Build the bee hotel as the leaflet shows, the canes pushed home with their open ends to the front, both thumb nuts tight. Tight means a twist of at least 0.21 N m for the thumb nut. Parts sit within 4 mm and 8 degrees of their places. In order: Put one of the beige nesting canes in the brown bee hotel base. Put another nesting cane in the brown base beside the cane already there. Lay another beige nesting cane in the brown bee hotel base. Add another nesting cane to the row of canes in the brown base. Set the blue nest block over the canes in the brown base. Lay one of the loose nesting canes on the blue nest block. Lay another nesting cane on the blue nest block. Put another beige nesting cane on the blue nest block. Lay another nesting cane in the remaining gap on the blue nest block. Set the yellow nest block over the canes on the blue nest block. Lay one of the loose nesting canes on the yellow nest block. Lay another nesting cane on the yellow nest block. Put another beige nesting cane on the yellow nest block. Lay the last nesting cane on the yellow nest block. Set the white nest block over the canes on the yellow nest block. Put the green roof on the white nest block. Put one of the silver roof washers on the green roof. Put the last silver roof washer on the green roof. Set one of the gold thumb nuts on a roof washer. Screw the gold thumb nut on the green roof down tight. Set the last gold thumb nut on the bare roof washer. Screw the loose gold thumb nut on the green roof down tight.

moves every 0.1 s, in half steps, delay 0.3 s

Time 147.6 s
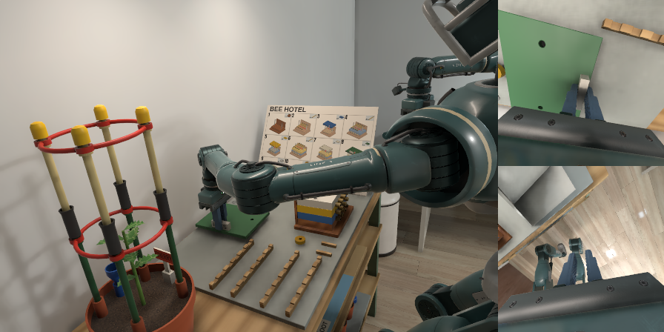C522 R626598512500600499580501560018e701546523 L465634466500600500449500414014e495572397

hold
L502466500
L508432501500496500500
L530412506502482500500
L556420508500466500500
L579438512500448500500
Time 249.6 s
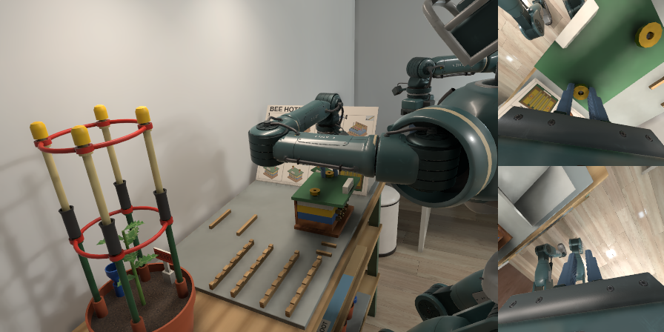C522 R626598512500600499580501560018e701546523 L550611487501600499400501499026e504561428

L500502500500504500512
hold
hold
hold
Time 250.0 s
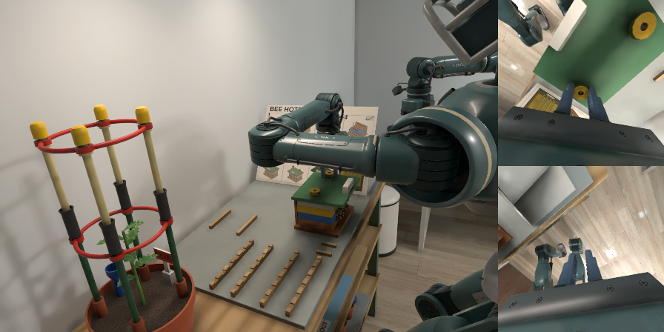C522 R626598512500600499580501560018e701546523 L550611487501600499400501507026e504561428

hold
hold
L498468494500498500512
L493438481500492500500
L484440451500476500500
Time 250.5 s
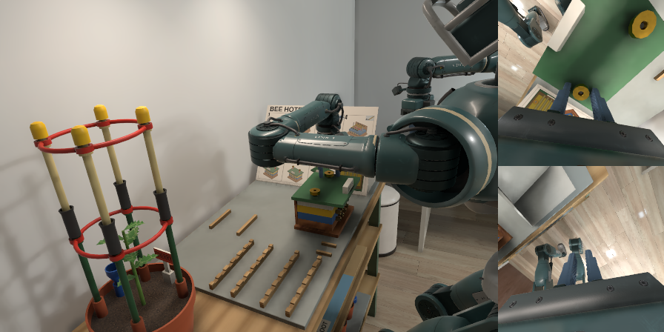C522 R626598512500600499580501560018e701546523 L550612487501600499400501509038e504561428

L474460420500460500500e468478427
L469472403500452500500e465482409
L468476399500450498500e470486399
L468478399500450498500
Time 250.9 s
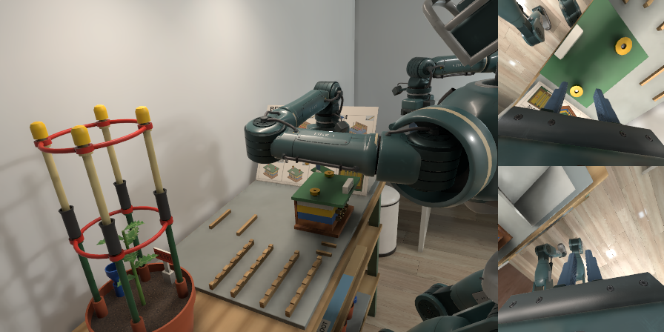C522 R626598512500600499580501560018e701546523 L547602480501600499400501497050e502557424

L468478399498450500500
L468478401498450500500
L470480401498452500500
L471482409500456500500
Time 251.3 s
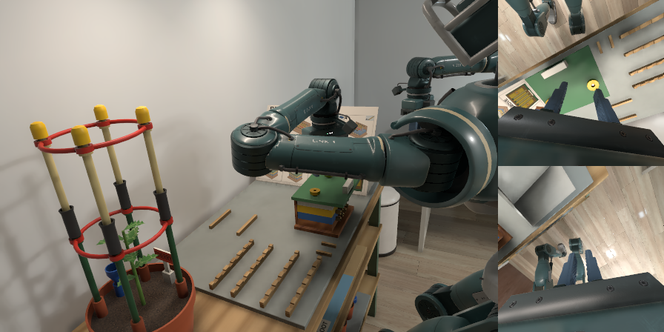C522 R626598512500600499580501560018e701546523 L540596456501600500409501458050e495554398

L476484426498464500500
L487490459498478500500
L495498486
hold
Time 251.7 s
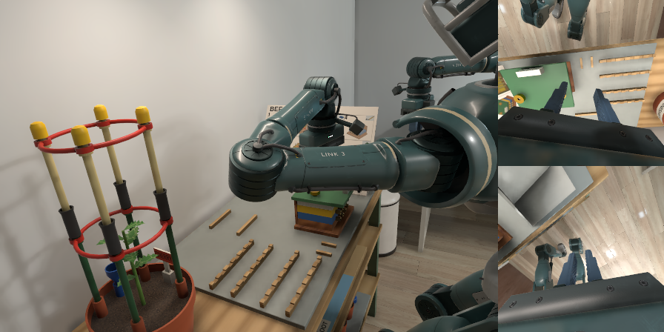C522 R626597512500600499580501560018e701546523 L535592439501600501425501434050e495555380

hold
hold
hold
hold
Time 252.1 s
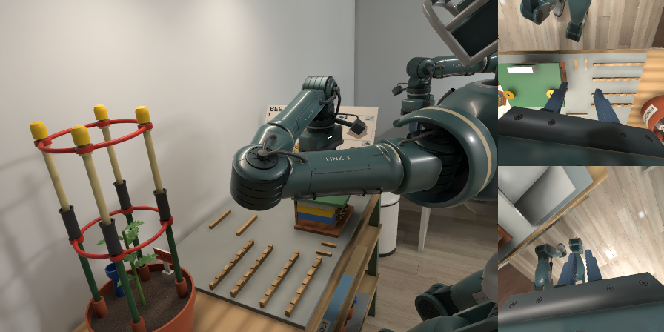C522 R626598512500600499580501560018e701546523 L534591436501600500429501429050e496556373

hold
hold
hold
hold
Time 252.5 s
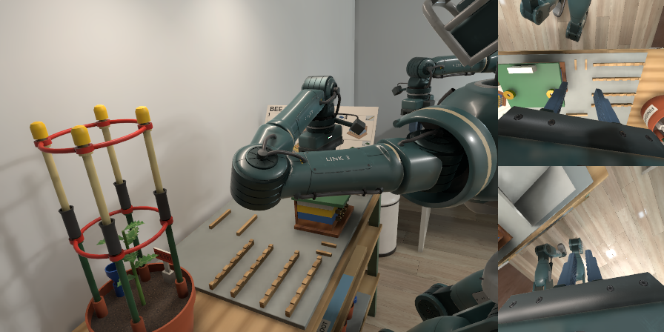C522 R626598512500600499580501560018e701546523 L534591436501600500429501429050e496556374

hold
hold
hold
hold
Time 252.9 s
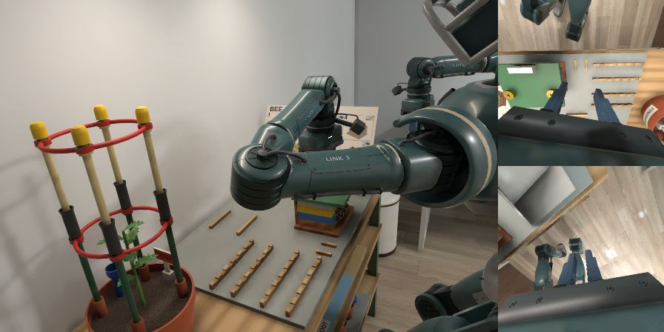C522 R626598512500600499580501560018e701546523 L534591436501600500429501429050e496556374

done
